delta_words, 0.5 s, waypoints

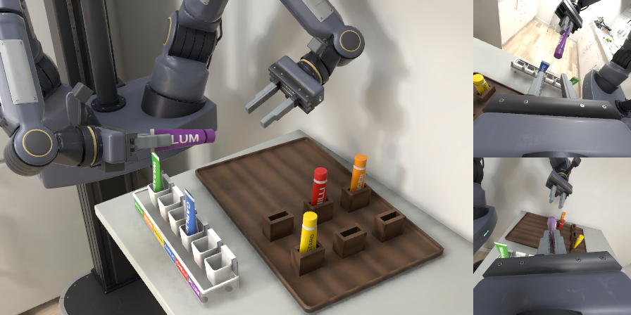R -139 506 825, 80 26 54, 60 -31 -74, 8. L 36 517 934, -77 40 -50, -63 -33 70, 34. Base. Camera 782, -1 55 83, 100 2 0

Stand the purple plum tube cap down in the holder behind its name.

R right 47 down 40 near 39 tipnear 42 ccw 18 tipleft 13 close 1 L right 107 down 54 away 20 tipaway 17 cw 1 tipright 28 B500500500
